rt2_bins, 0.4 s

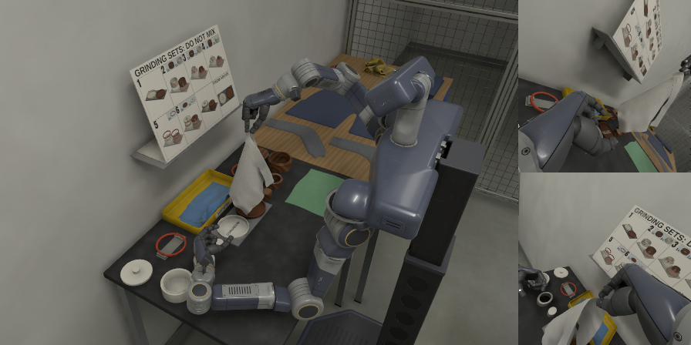R 481 20 443, 16 24 -96, 85 46 26, 0, tips 15 38 125, 17 53 126, 7 45 63, -10 43 56, -22 41 51. L 459 229 181, -18 -98 -10, -97 19 -13, 28, tips 15 -17 124, 15 -77 126, 7 -44 74, -10 -40 66, -22 -39 59. Base. Camera -92 982 1170, 38 -68 -63, -87 -49 1

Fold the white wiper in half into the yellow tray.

0 116 133 144 129 129 155 255 128 128 128 128 128 128 128 128 128 128 128 128 128 128 128 120 122 127 105 138 115 180 128 128 128 128 128 128 128 128 128 128 128 128 128 128 128 128 128 128
